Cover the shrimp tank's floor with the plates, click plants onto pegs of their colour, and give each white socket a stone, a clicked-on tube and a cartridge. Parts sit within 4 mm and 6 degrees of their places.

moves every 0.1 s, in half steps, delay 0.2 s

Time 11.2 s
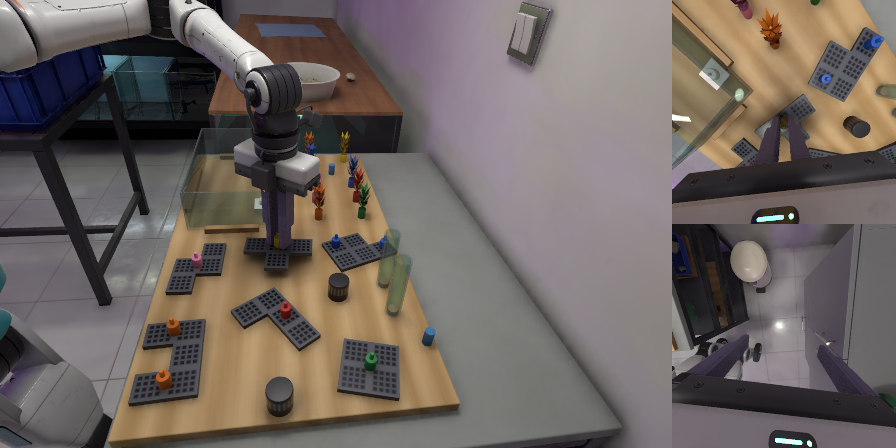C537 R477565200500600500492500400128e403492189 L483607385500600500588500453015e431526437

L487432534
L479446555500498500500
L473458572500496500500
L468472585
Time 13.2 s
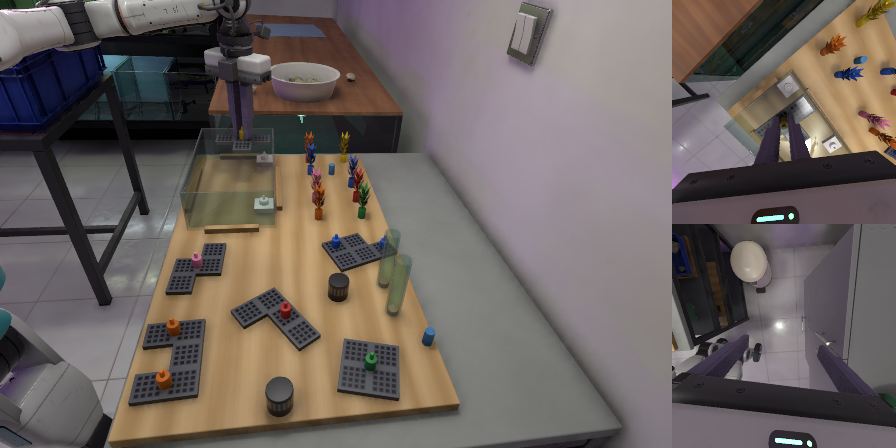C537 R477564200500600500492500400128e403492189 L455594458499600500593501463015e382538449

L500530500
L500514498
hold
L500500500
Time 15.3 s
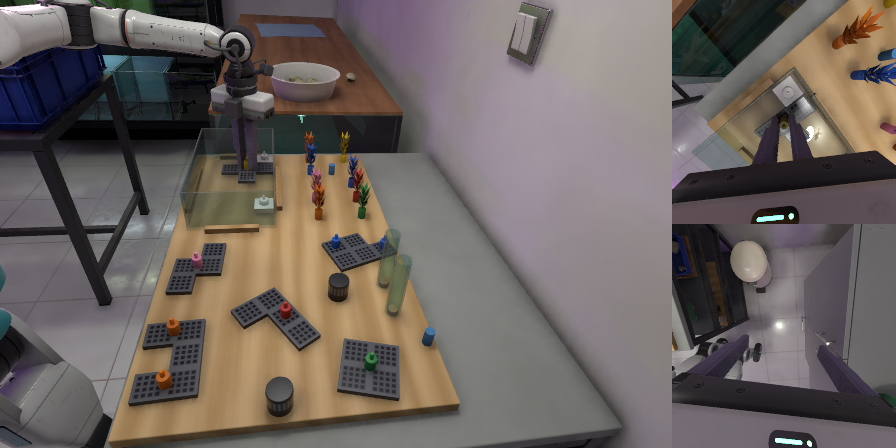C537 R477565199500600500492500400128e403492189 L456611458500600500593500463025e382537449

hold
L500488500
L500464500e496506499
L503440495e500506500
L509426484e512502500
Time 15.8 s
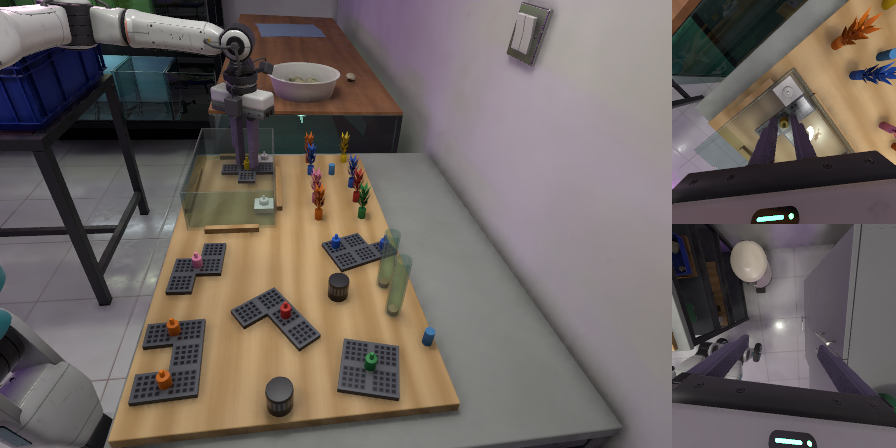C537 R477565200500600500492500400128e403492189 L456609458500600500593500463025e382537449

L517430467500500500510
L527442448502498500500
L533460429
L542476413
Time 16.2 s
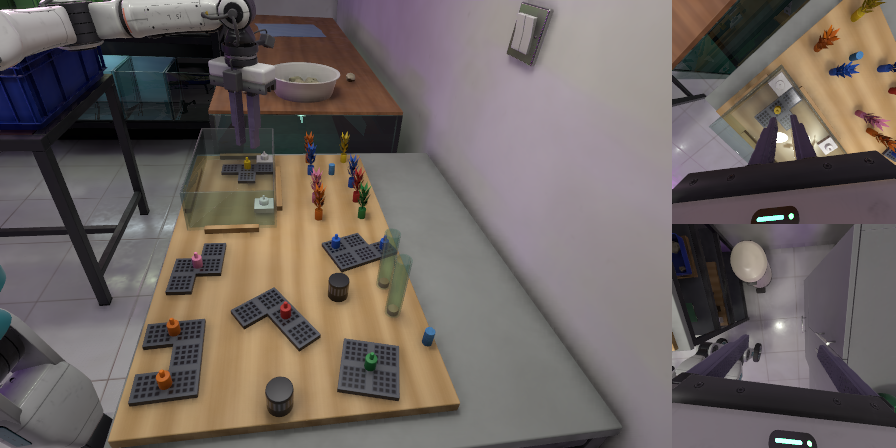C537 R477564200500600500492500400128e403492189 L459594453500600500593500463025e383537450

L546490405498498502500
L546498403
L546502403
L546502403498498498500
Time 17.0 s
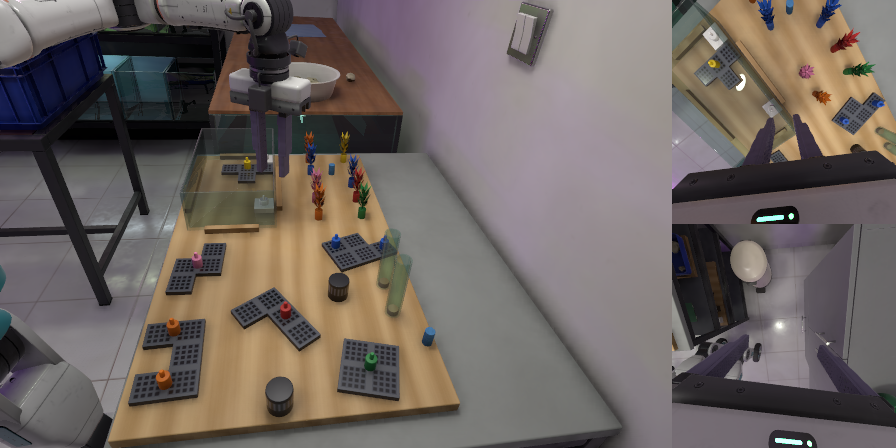C537 R477564200500600500492500400128e403492189 L479590413500600501594501465035e410527447

L548502404498498500500
L546504403
L546504403498498498500
L546502403498498498500
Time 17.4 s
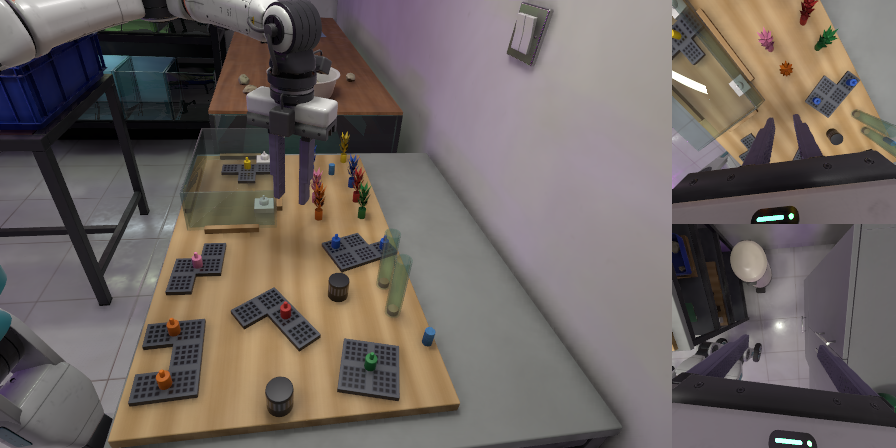C537 R477564200500600500492500400128e403493189 L490591391499600501594501467035e428520438

L546502403
L548502404498498500500
L548502404e559492420
L546502403500498498500
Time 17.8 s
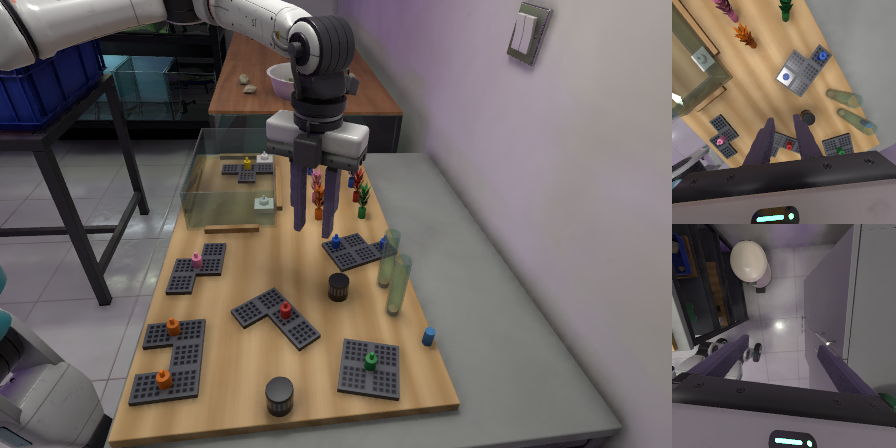C537 R477564199500600500492500400128e403493189 L500591370499600500595501468035e445518424

L546504403500498498500
L546504403
L546506407498498498500
L542512413
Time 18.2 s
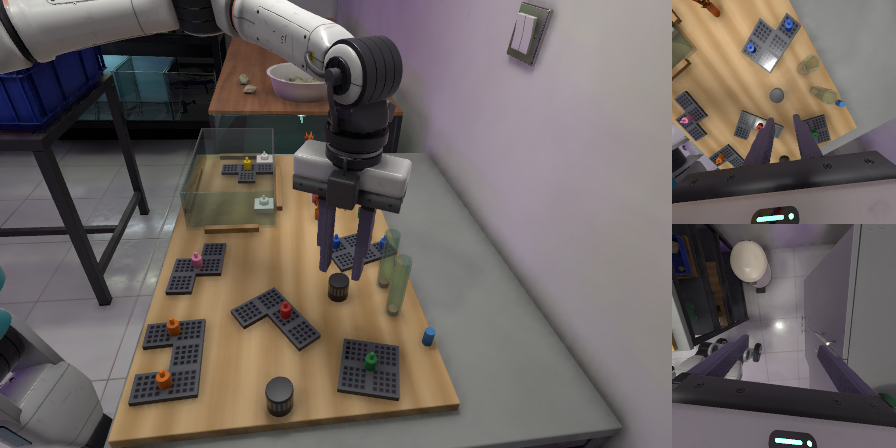C537 R477565199500600500492500400128e403492189 L511592349499600501595501470035e458517404

L535524428
L527540448
L516544471
L508538489
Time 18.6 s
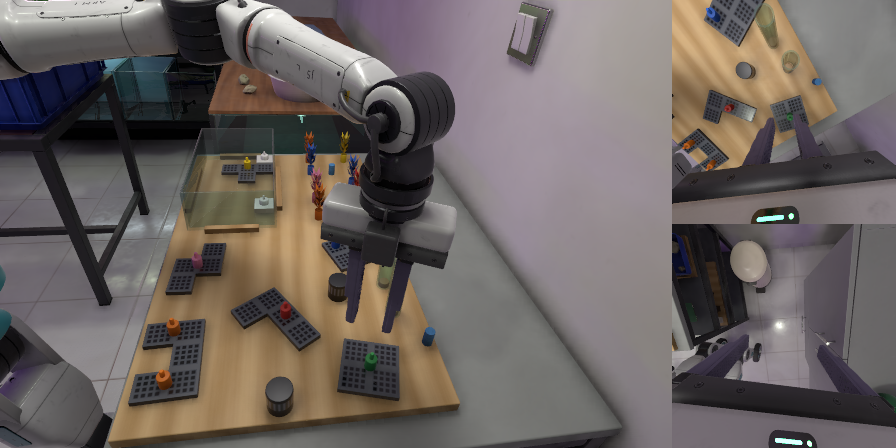C537 R477565199500600500492500400128e403492189 L519596331499600500596501471035e464521383

L504524499
L502512500
L500504500
hold
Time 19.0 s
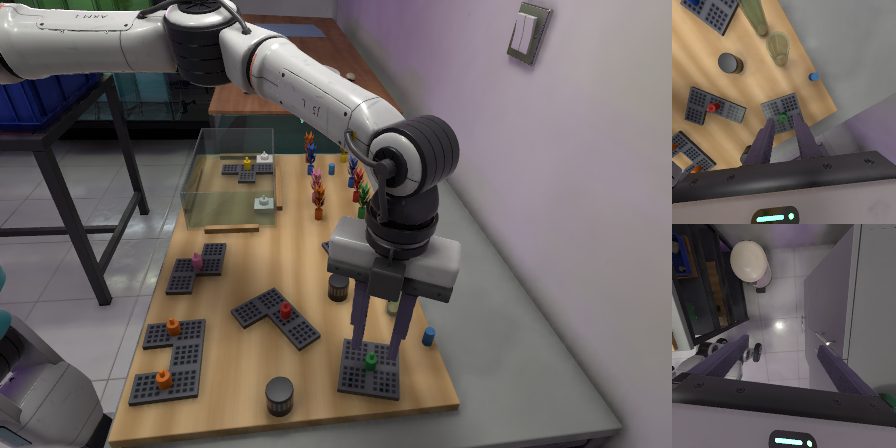C537 R477564200500600500492500400128e403492189 L521603328500600500596500471035e465526378

hold
hold
L498522500
L498542500
L498542500
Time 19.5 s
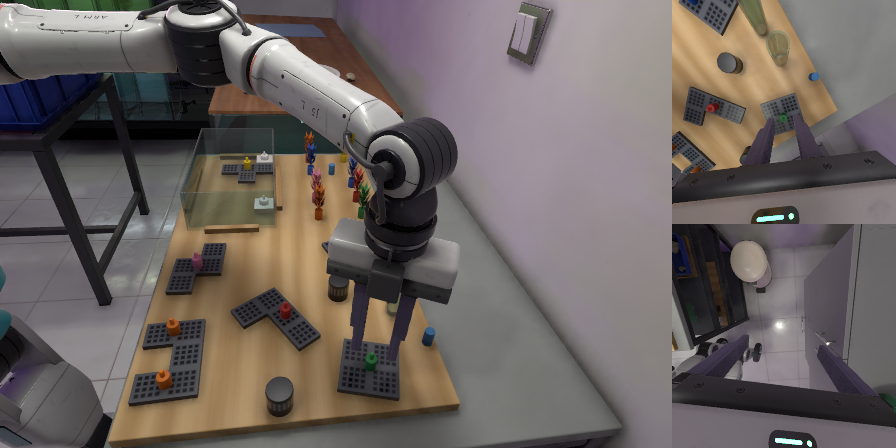C537 R477565199500600500492500400128e403492189 L521604328500600500596500471035e465526378

L500526500500500500465
L500516500
L500508500
hold
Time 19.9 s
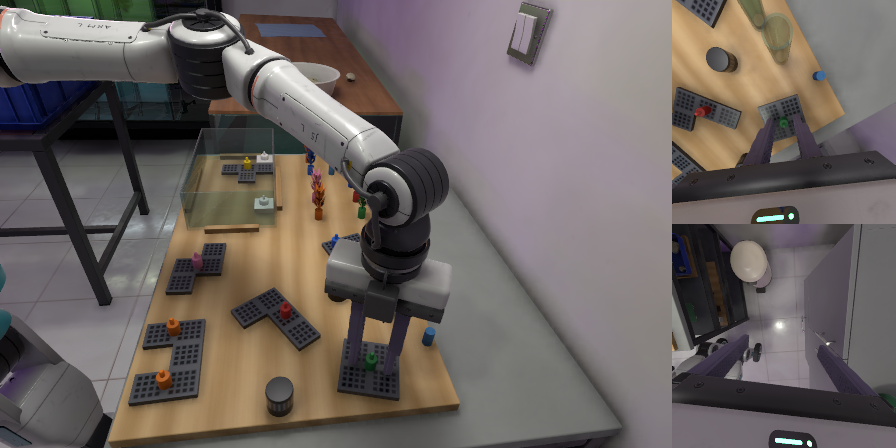C537 R477565199500600500492500400128e403492189 L520611328500600500596500471035e465530377

hold
hold
L500476500
L499450504
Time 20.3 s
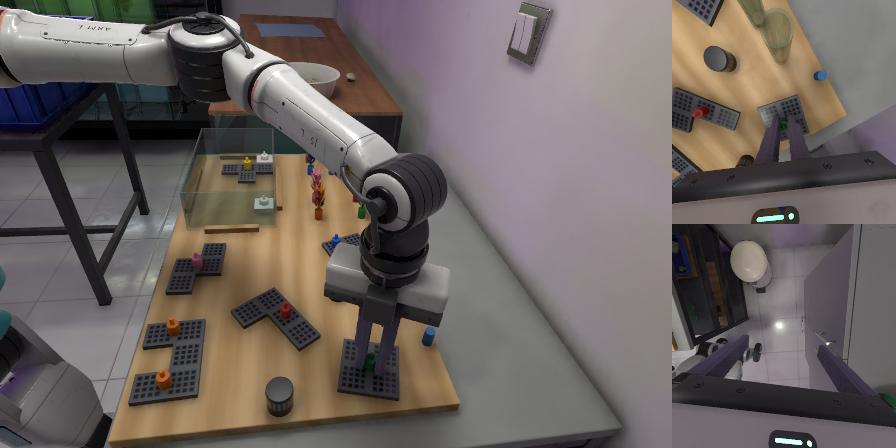C537 R477565199500600500492500400128e403492189 L520612328500600500596500471015e465531377

L491432513
L482428527500498500500
L470434545e485452562
L458448563500498502500e478456579
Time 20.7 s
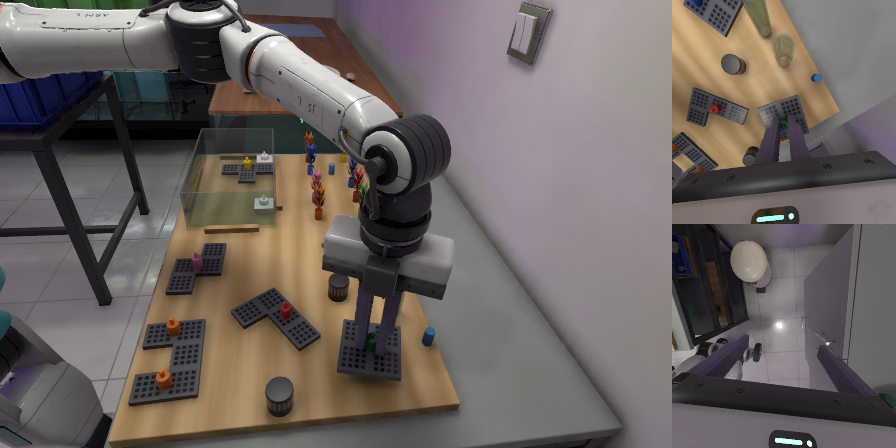C537 R477565199500600500492500400128e403492189 L519601330500600500596500471015e465526380

L447464577500496502500
L444478584500494502500
L441490590502494502500
L441494590502494502500
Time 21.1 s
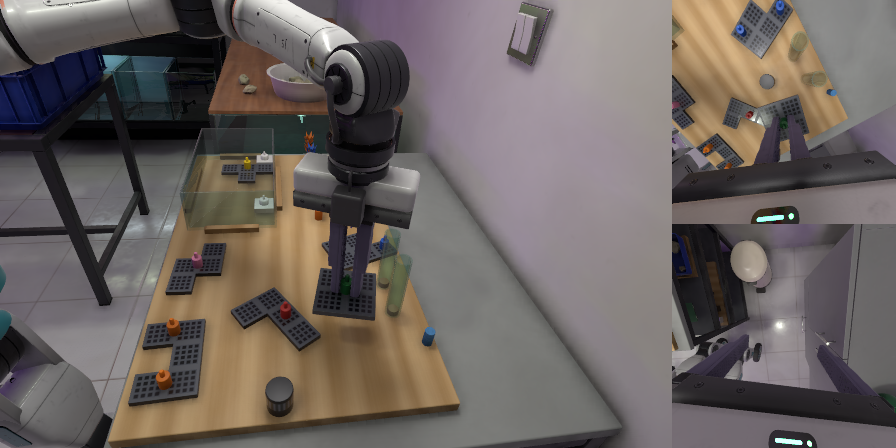C537 R477564199500600500492500400128e403492189 L509591344501600499596499473015e460517398

L441496590502494502500
L440496592502494502500
L441496590500494502500
L441496590500492502500
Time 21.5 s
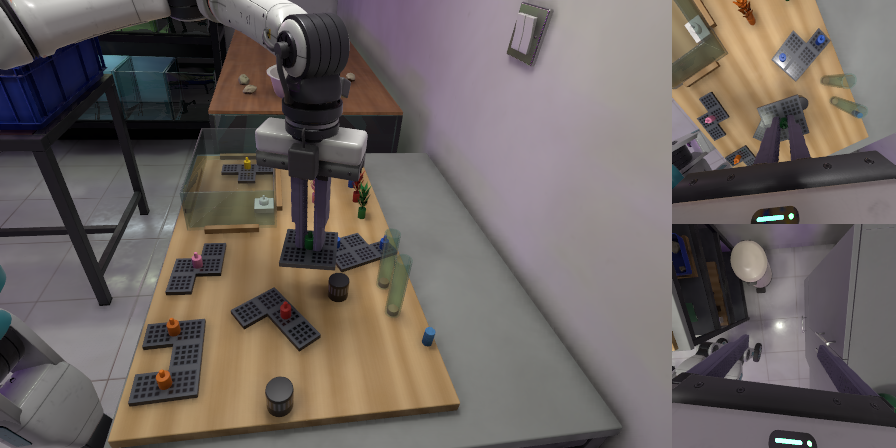C537 R477565199500600500492500400128e403492189 L496589364501600500597499478015e449515418

L441496590502492502500
L441496588502494502500
L443494588502494502500
L441494590502494502500
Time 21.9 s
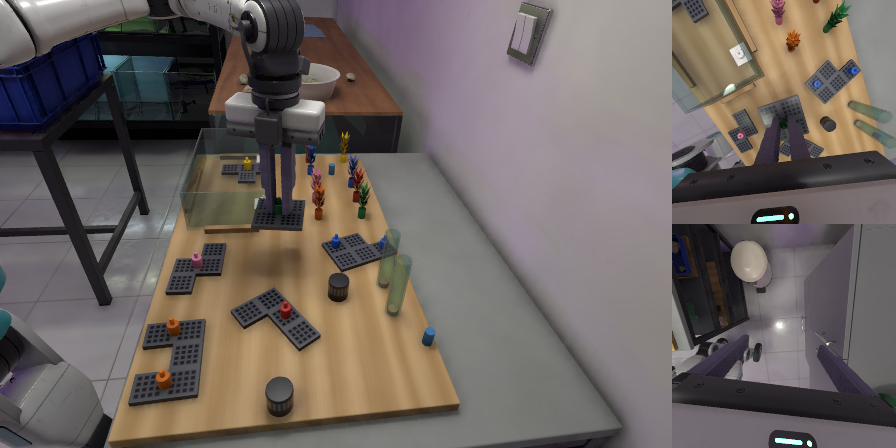C537 R477565200500600500492500400128e403493189 L483588384501600500599499483015e432519435

L441494590502494500500
L441496588502492500500
L443496588500492502500
L443494590500494502500
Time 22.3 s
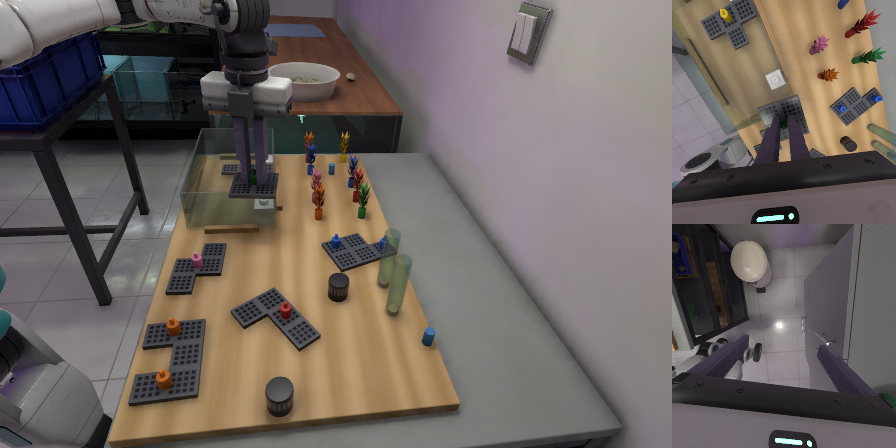C537 R477565200500600500492500400128e403493189 L470587403501600500599499488015e411525446

L441496590502494502500
L441500588e418542502
L446510585502496500500e426546495
L451522578502496500500e430536492
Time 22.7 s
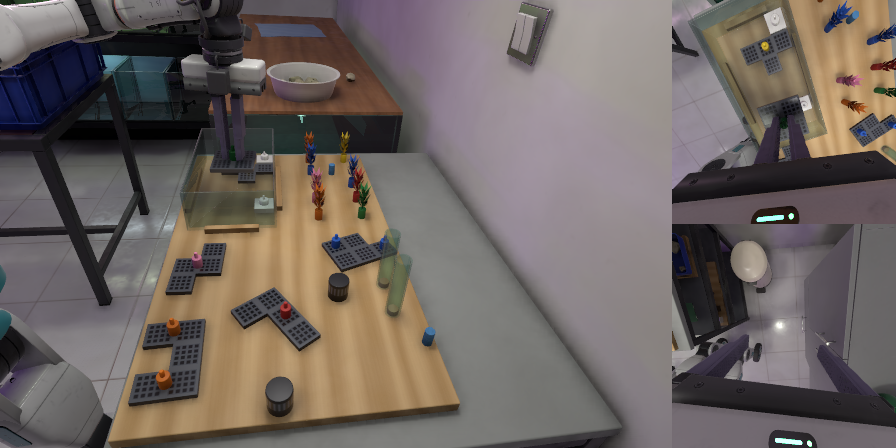C537 R477564200500600500492500400128e403492189 L456586423500600499600500493015e390534450

L458538565502496502500e440514492
L467552550
L481560531502498500500
L491560516
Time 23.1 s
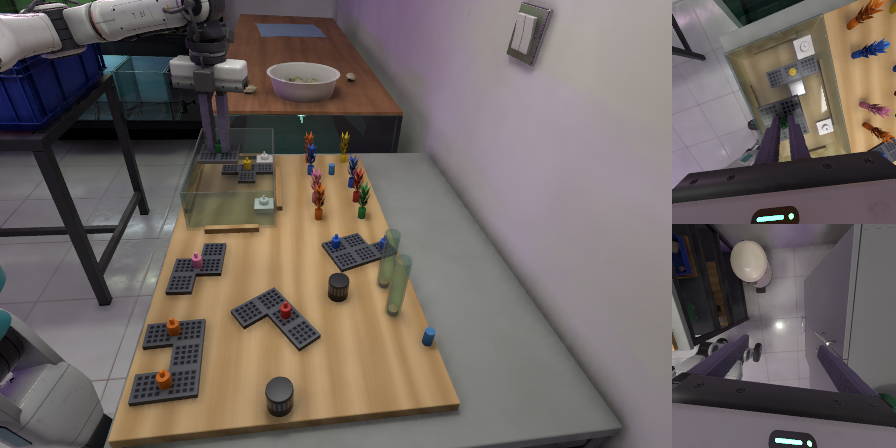C537 R477565199500600500492500400128e403493189 L446593438499600499600501495015e375541448

L496548507
L500534502
L500518498
L500506498
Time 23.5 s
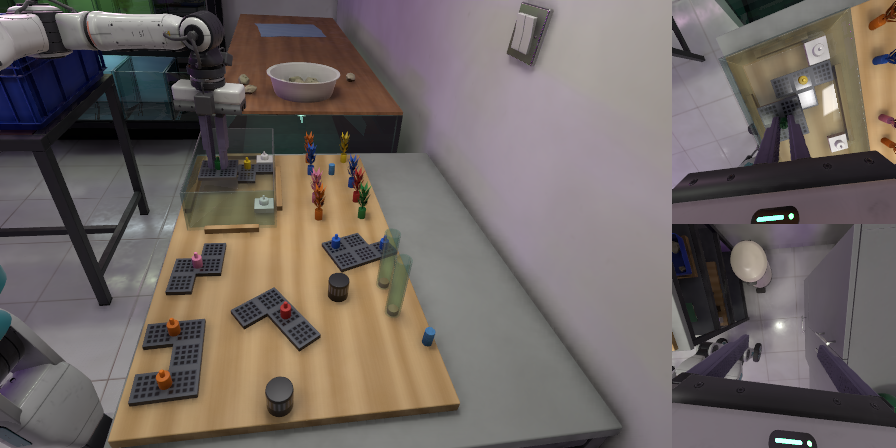C537 R477564199500600500492500400128e403493189 L444604442499600500600501496015e369541447

hold
hold
hold
L496510499e498508498
L495522497e495510497
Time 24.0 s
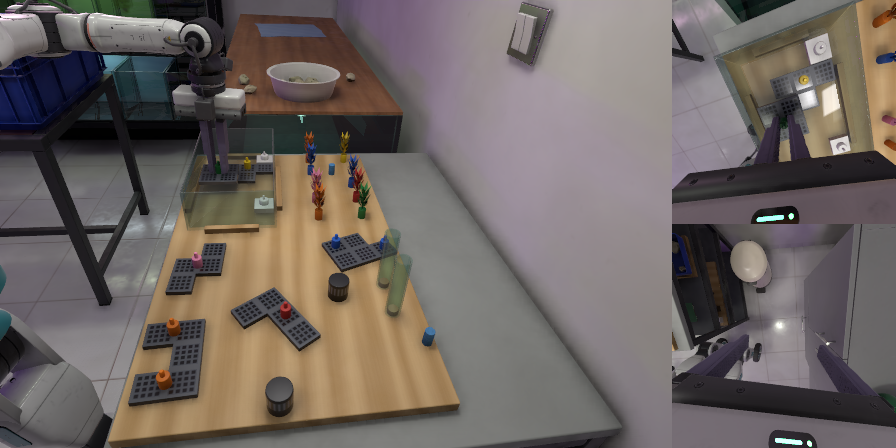C537 R477564199500600500492500400128e403493189 L444606442500600500600500496015e369541447

L496526497
L498522500
L500512500
L500504500
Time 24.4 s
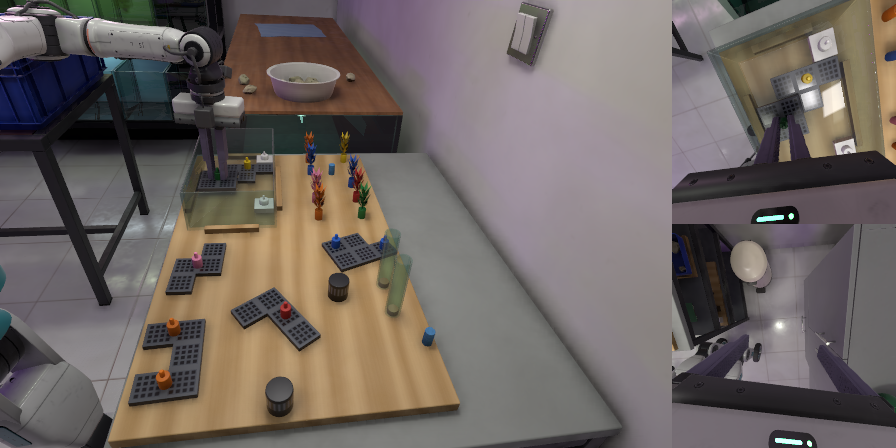C537 R477564200500600500492500400128e403492189 L443610441500600500600500496015e369542447

hold
hold
hold
L500500500500500500510
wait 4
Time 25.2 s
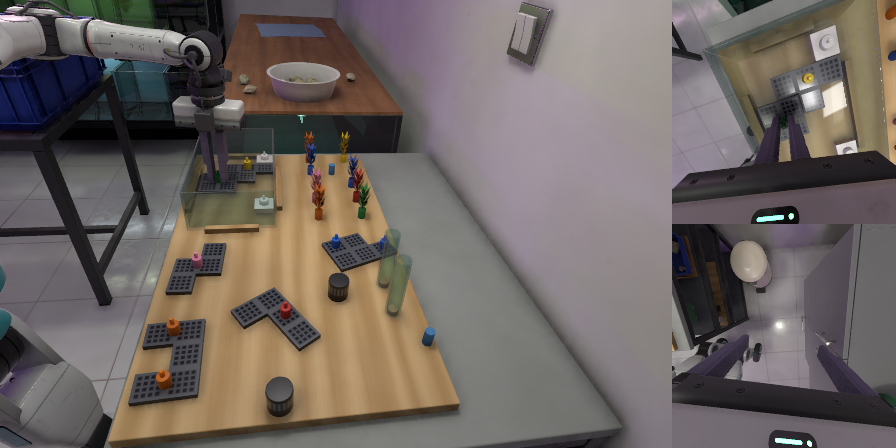C537 R477565199500600500492500400128e403492189 L443611441500600500600500496015e368542447

hold
L500486500
L500464500
L502442498
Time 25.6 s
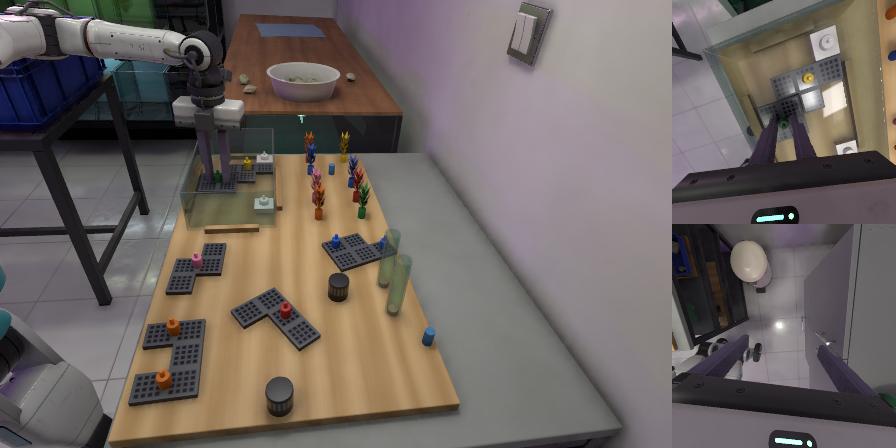C537 R477565199500600500492500400128e403492189 L443611441500600500600500496025e368542447

L509426494e520502504
L524428481500500500510
L546444465
L563464450
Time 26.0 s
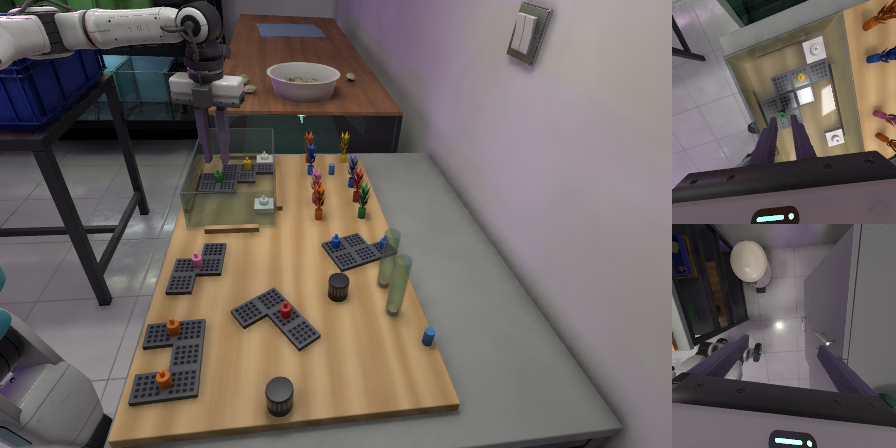C537 R477565199500600500492500400128e403492189 L445597440500600500600500496025e370542447

L576484440
L583496435
L585500434
L583500433
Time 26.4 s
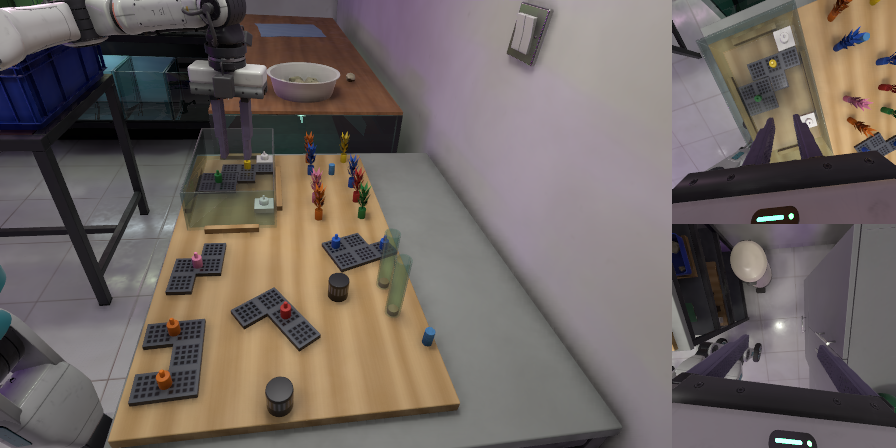C537 R477564199500600500492500400128e403492189 L459591429500600500600500496035e386536450

L583500433
L583500433e594462470
L583500433e591464464
L585498436
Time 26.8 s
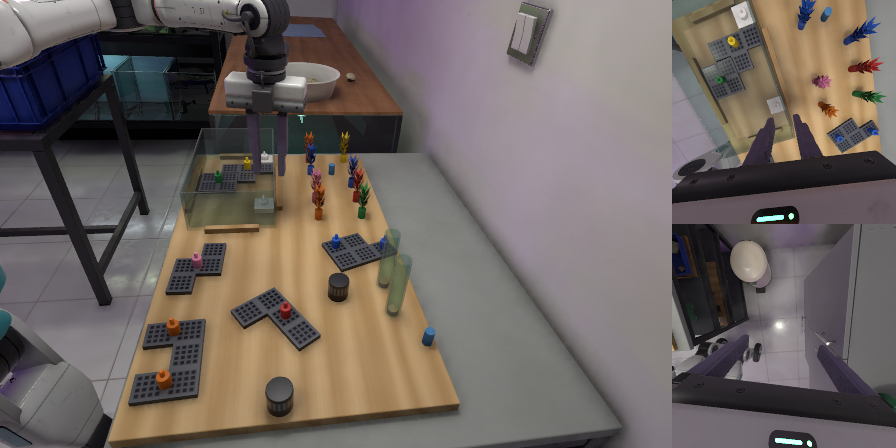C537 R477564200500600500492500400128e403492189 L478591414499600500600501496035e408527447

L583500433
L580506437
L573520442
L561534453
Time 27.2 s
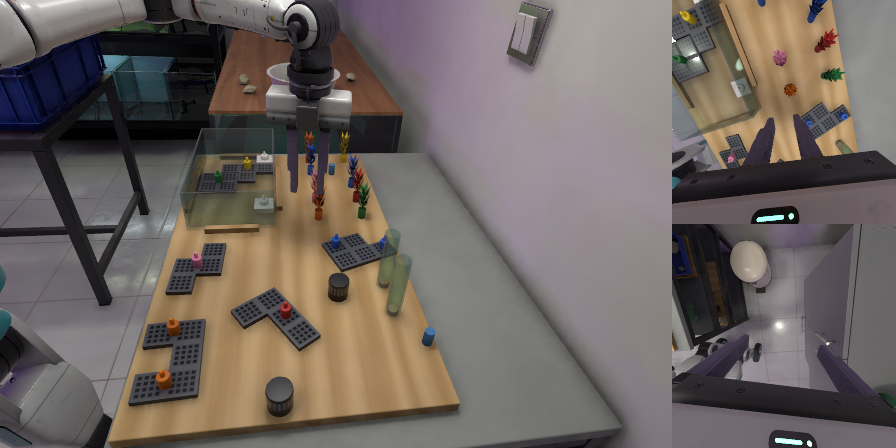C537 R477564200500600500492500400128e403492189 L497591399499600500600501496035e429521437

L541546470
L522548484
L509538496
L502524498
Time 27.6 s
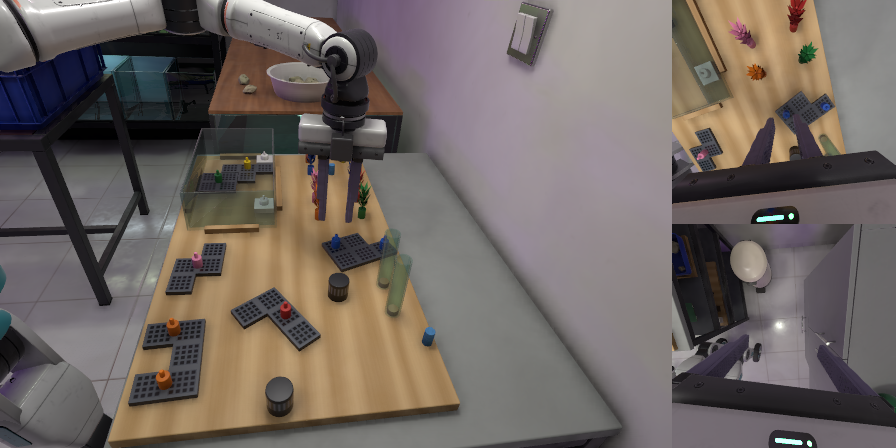C537 R477565199500600500492500400128e403492189 L508599391499600500600501496035e443522427

L500512500
L500504500500498500500
hold
hold
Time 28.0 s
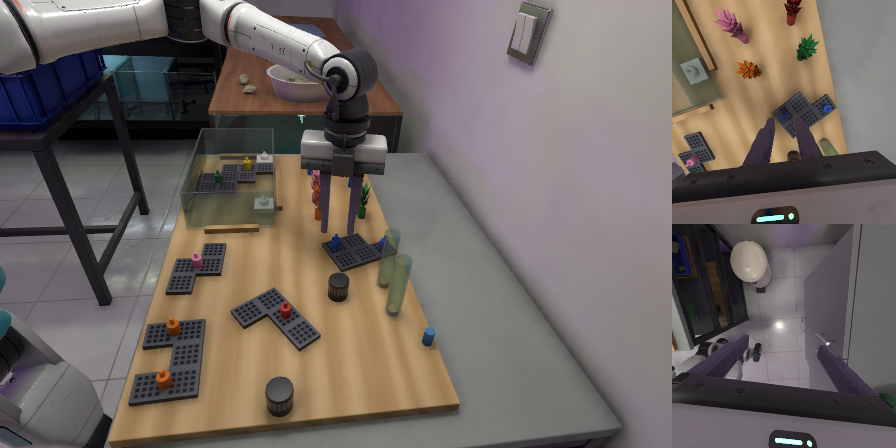C537 R477565199500600500492500400128e403492189 L509604390500600500600500496035e444524426

hold
hold
hold
L498498502
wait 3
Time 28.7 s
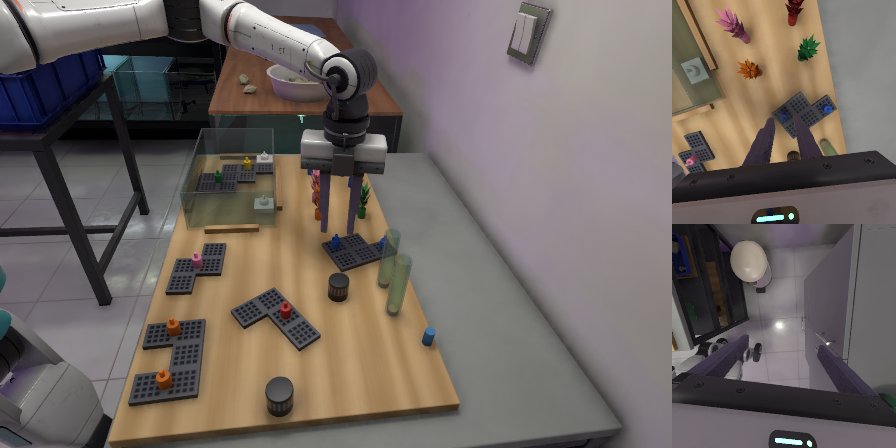C537 R477565199500600500492500400128e403492189 L509603390500600500600500497035e444524426

L500522500
L498542502
L498540502
L500528502500500500465
L500516500
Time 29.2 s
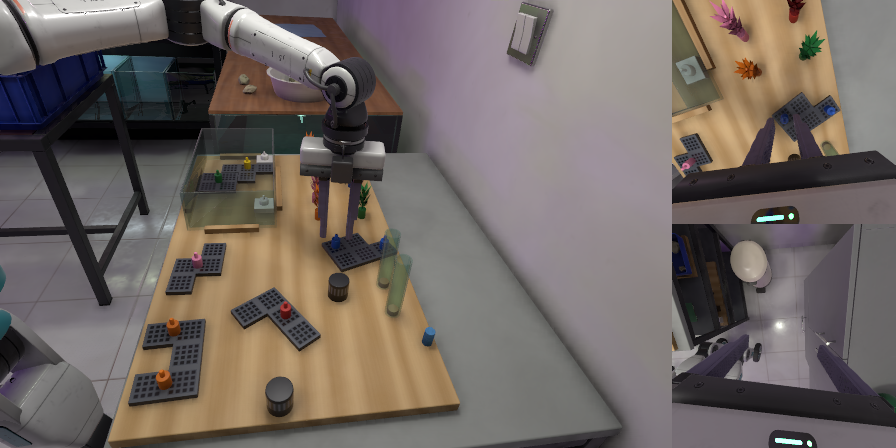C537 R477565199500600500492500400128e403492189 L508608390500600500600500497035e444526426

L500510500
hold
hold
hold
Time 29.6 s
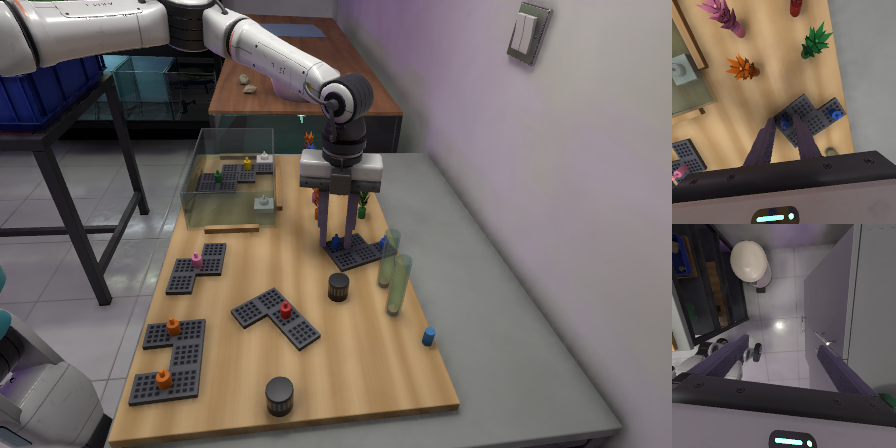C537 R477565199500600500492500400128e403492189 L508612390500600500600500497022e444528426

L500474500
L500446500e493474505
L498422502e491466506
L493412505500498500500e486464509
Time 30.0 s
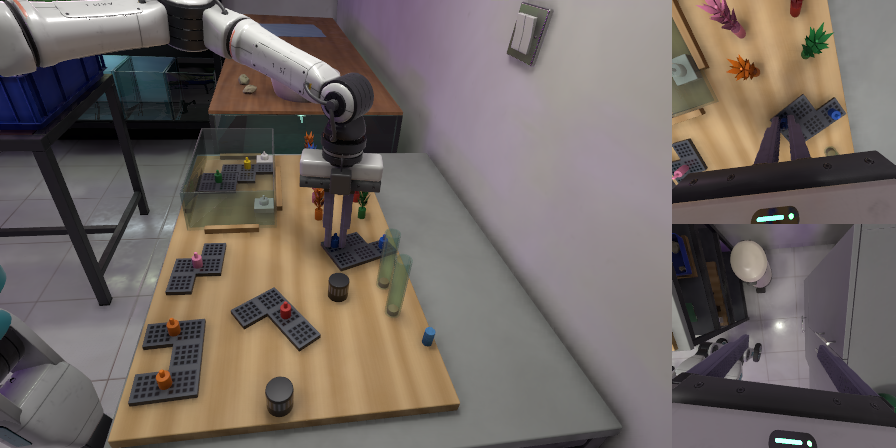C537 R477565200500600500492500400128e403492189 L508610391500600500600500497015e444527426

L481414514500490500500
L466426528502480500500
L446442542502468502500
L430456555502454502500
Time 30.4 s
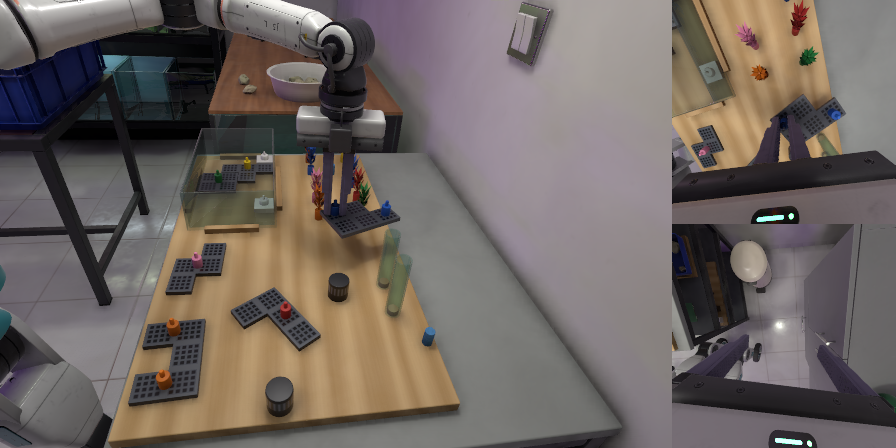C537 R477565199500600500492500400128e403492189 L506592392500600500600500500015e440520428

L415470566504438503500
L405482574504424503500
L402490578503420505500
L403492576503420505500
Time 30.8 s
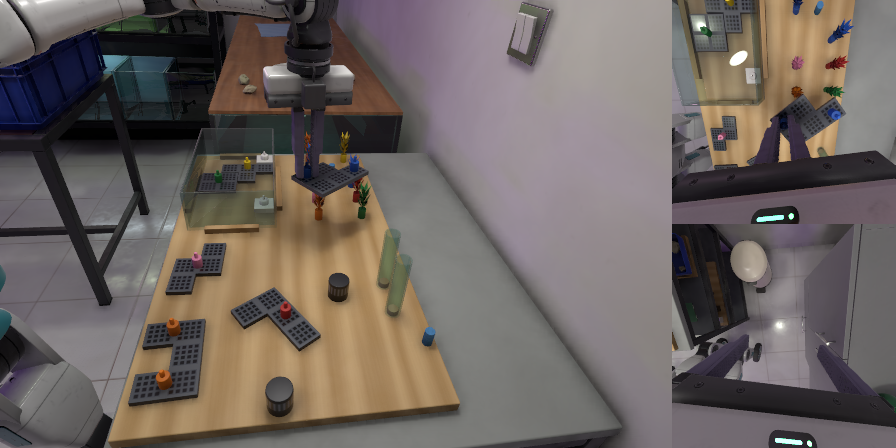C537 R477565199500600500492500400128e403492189 L492582403500600502594500534015e426519439

L405494572505426505500
L411498567503438505500
L430516555501456504500
L451538539501472504500
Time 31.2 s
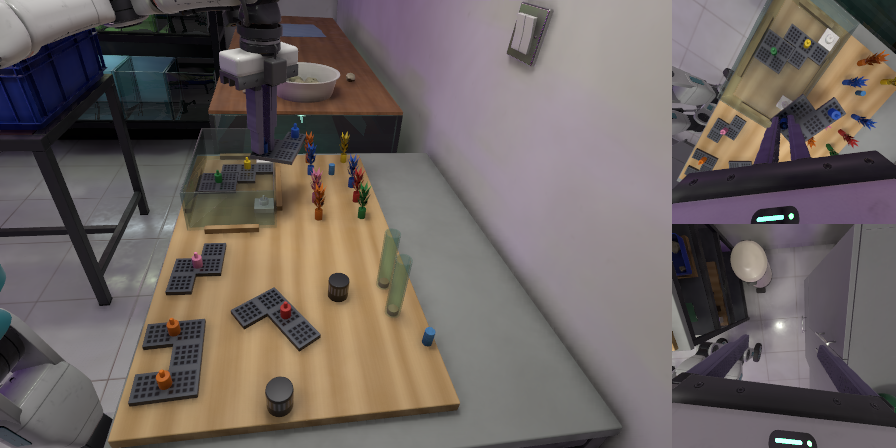C537 R477565200500600500492500400128e403492189 L470580420497600503559500581015e405526448

L476566519501486504500
L493584507e484514499
L500582502e488514498
L502568500
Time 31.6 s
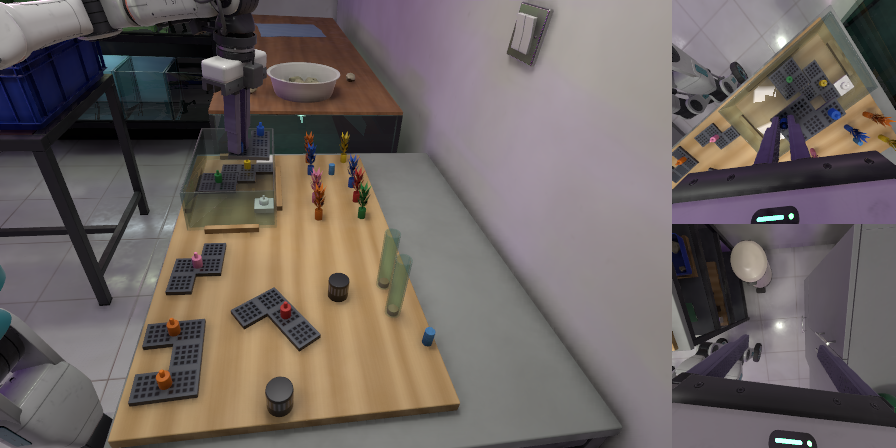C537 R477564199500600500492500400128e403492189 L459588428493600502538501593015e393533450

L502550498
L498536500500500498500
L500518500
hold
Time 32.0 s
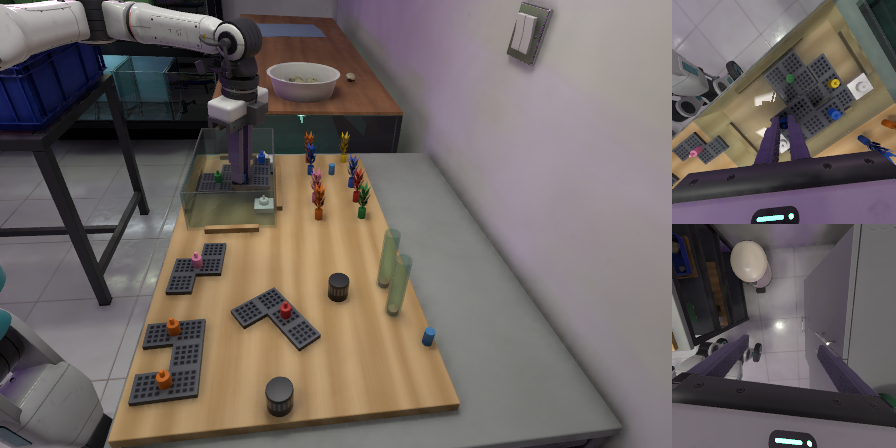C537 R477564200500600500492500400128e403492189 L459603428493600502538501593015e392534450

L500500500
hold
hold
L504512499498500491500
L508522500493500484500
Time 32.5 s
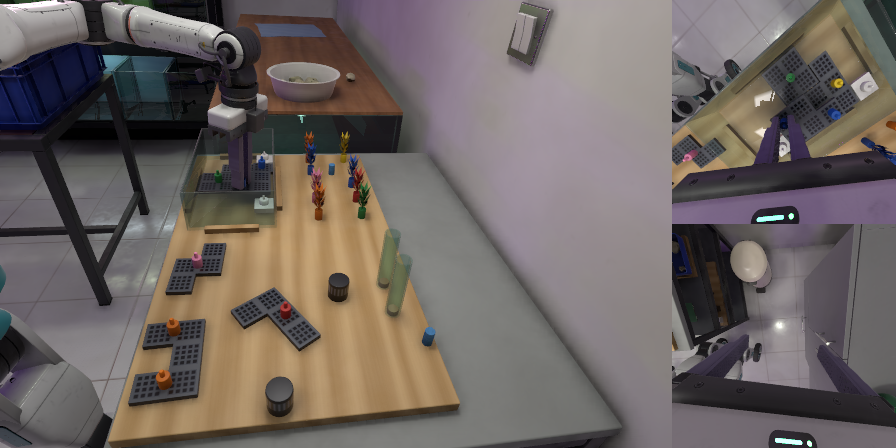C537 R477565199500600500492500400128e403492189 L459606428494600502538500593015e391534450

L506524501
L502522500499500496500
L502514500
hold
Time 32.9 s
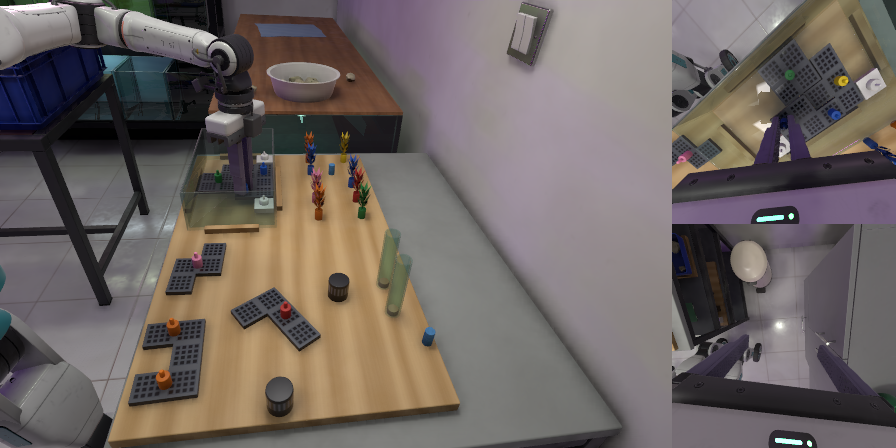C537 R477564200500600500492500400128e403492189 L460610428501600499538501593015e387536450

hold
hold
hold
L500500500500500500510
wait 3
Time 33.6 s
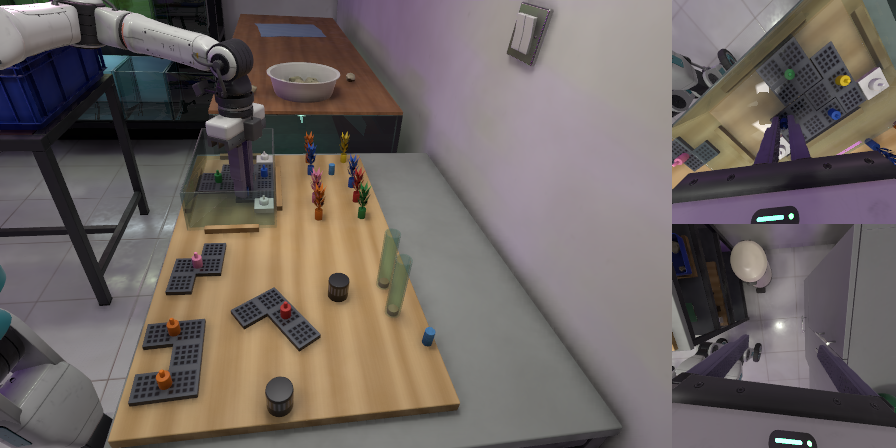C537 R477565199500600500492500400128e403492189 L460611429501600499538500593015e387536450

L500486500
L500462500
L501440494
L505424487498496500500
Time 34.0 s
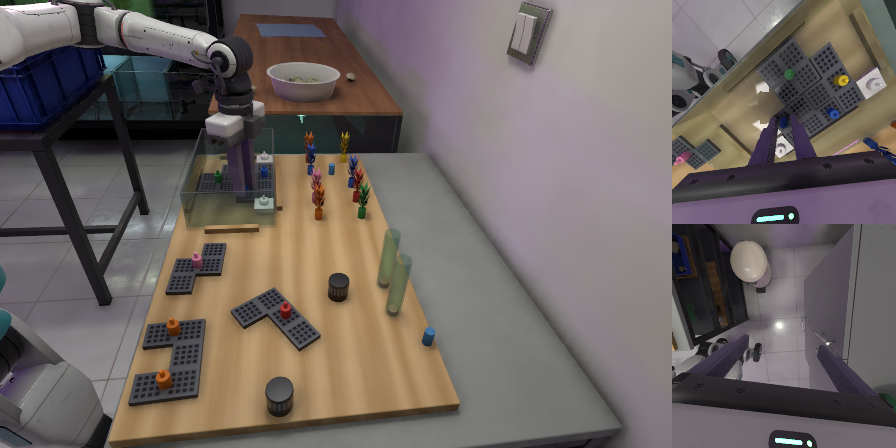C537 R477565200500600500492500400128e403492189 L460609429501600500538500593025e387536450

L510424469498492500510
L519438449498486498500
L527458430499478496500
L532476415499470496500
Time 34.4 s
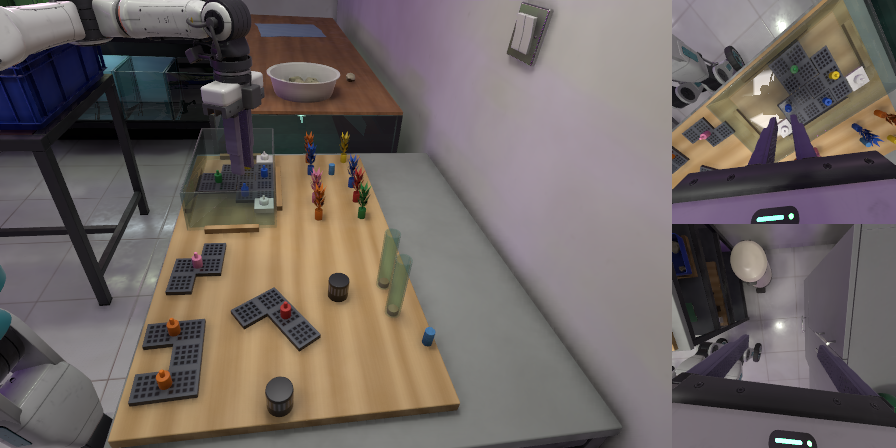C537 R477564200500600500492500400128e403492189 L462593424503600499534500594025e389535450

L533492409499464494500
L533502411498464491500
L531506417498464491500e563472482
L531506419500462492500e568466479
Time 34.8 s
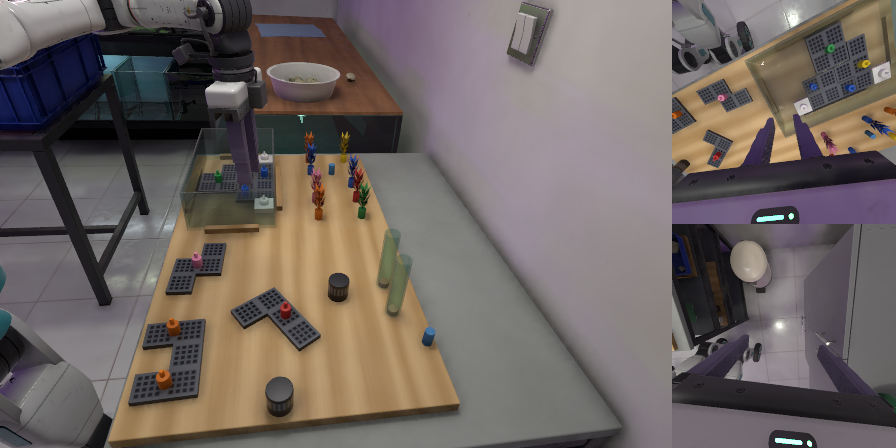C537 R477565199500600500492500400128e403492189 L469589405507600500511499599035e401529449

L531506421500462490500e569464473
L530508422500462490500
L530506424500462492500
L530506422502464492500
